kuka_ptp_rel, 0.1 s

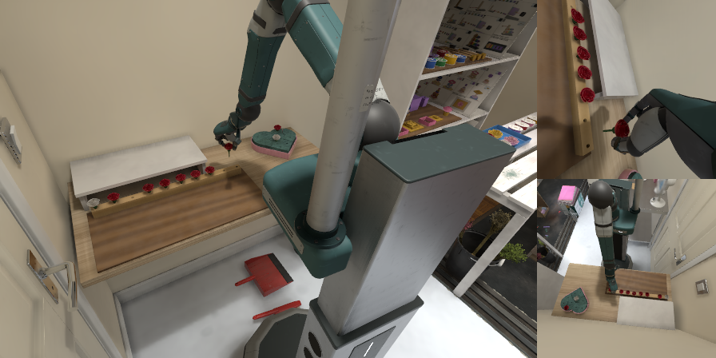R joints -15 46 117 -25 -32, 580 134 146, 23 -27 -93, 76 65 0, 18, tips 15 24 124, 15 71 125, 7 43 69. Torso joints 833. Base. Camera -331 417 734, 70 -36 -61, -41 -91 6

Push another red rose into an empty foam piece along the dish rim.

PTP_REL {A1 3.16, A2 0.18, A3 -0.66, A4 0.42, A5 0.01}
GRIP(2.9)
